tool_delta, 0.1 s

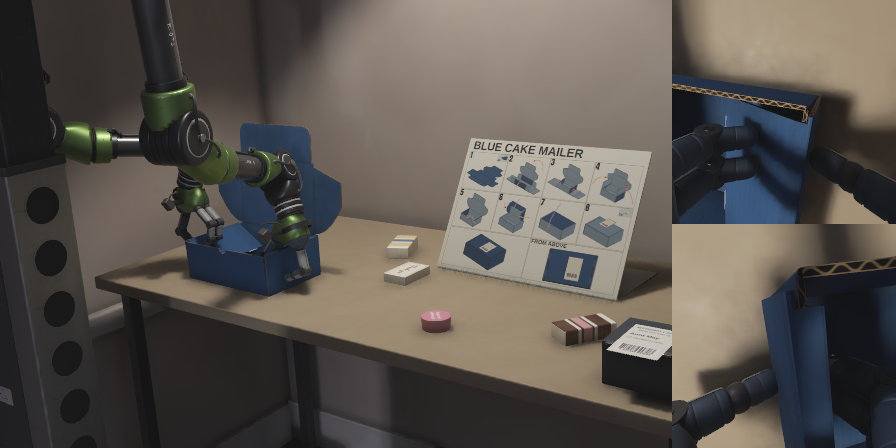R -157 623 1840, -23 97 6, -72 -21 66, 4, tips 0 -11 128, 12 10 129, -12 10 129. L -344 577 1973, 17 96 -23, -74 28 61, 35, tips 0 26 130, 12 -26 132, -12 -25 130. Base. Camera 1423, -2 26 96, 100 7 0

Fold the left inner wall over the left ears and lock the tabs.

R500501502500500500496t500510495i500491495m500491495 L500504511488508498499t500500500i500500499m500500502 B500500500
